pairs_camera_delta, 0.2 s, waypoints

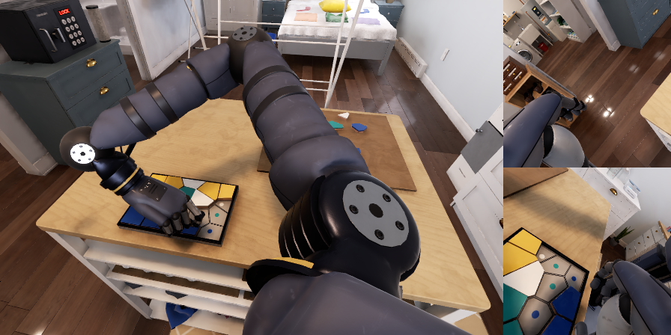R -158 119 507, 1 72 70, 97 17 -19, 33, tips 15 13 109, 15 80 110, 6 44 74, -10 40 66, -21 40 59. L -486 53 324, -1 72 70, 88 34 -34, 96, tips 15 12 123, 21 -106 124, 4 -106 125, -13 -107 122, -28 -104 102. Base. Head -61 44. Camera 496, 0 -72 -70

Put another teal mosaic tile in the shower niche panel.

R: position x=+10 y=-6 z=+7 rotation rx=+0.0 ry=+2.2 rz=+2.1 grip=-1 thumb thumb_x=+0 thumb_y=+1 thumb_z=-1 index index_x=+0 index_y=-1 index_z=-2 middle middle_x=+0 middle_y=+0 middle_z=+0 ring ring_x=+0 ring_y=+0 ring_z=+0 little little_x=+0 little_y=+0 little_z=+0 | L: position x=+0 y=+0 z=+0 | base forward=+0 left=+0 turn_left=+0.0 | head pan=+0.1 tilt=+0.0
